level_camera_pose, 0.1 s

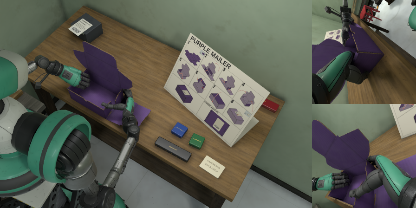R -192 1237 839, -81 16 57, 58 2 81, 96, tips 28 -15 121, 22 112 122, 4 110 123, -12 109 120, -28 103 103. L -351 1275 940, 29 85 43, -82 0 57, 14, tips 16 -36 122, 21 -64 124, 4 -66 125, -12 -64 122, -27 -66 109. Base. Camera 2103, 0 84 54, 100 0 0
R452809460419516557558502581096t500500500i500500500m500500500r500500500l500500500 L412819485529585543418500557014t500500500i500500500m500500500r500500500l500500500 B500500500

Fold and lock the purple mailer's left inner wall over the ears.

R452810459419517557558501582096t488499500i500498501m500499500l500501500 L412819485529585543418500557000t500496499i500504499m500503499r500503500l500503500
